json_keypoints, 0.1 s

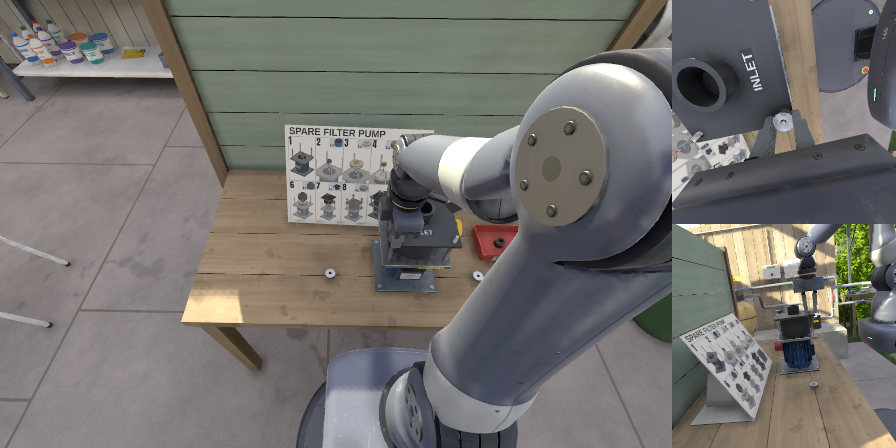R 383 45 252, 0 1 -100, -100 -9 0, 25. Base. Camera 14 158 799, 59 2 -81, 4 -100 0
{"arm": {"points": [383.1, 43.3, 371.8, 405.3, 47.0, 251.8, 360.4, 43.1, 251.8]}, "base": [0.0, 0.0, 0.000]}

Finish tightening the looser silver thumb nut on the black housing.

{"arm": {"points": [383.7, 41.5, 372.4, 392.5, 41.9, 252.3, 372.5, 42.2, 252.5]}, "base": [0.0, -0.1, 0.000]}
